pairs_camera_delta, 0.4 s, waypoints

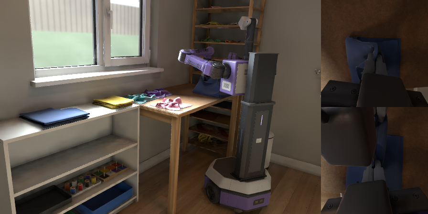R 487 -262 2257, -51 71 48, 42 -29 86, 5. L 387 -287 2331, -15 91 38, 80 -12 59, 7. Base. Camera 1243, 3 -97 -25

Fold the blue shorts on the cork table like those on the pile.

R: position x=+27 y=+30 z=+42 rotation rx=-5.6 ry=+0.8 rz=+4.3 grip=-5 | L: position x=+25 y=+29 z=+43 rotation rx=-5.3 ry=-5.7 rz=+1.4 grip=-1 | base forward=+0 left=+0 turn_left=+0.0
